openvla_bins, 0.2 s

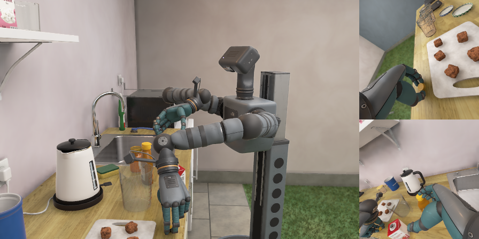R -37 32 1061, -15 72 -68, -98 -3 18, 82, tips 15 -2 125, 21 95 126, 4 95 125, -12 96 122, -28 95 107. L -30 285 791, 1 97 23, -27 -22 94, 20, tips 15 -30 124, 24 -65 125, 6 -65 125, -10 -43 55, -22 -42 51. Camera 474, 0 -97 -23

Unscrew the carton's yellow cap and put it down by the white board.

107 111 153 130 136 130 218 128 128 128 128 128 128 128 128 128 128 128 128 128 128 128 128 115 125 128 128 128 83 128 133 128 128 124 128 128 123 128 128 129 129 128 128 128
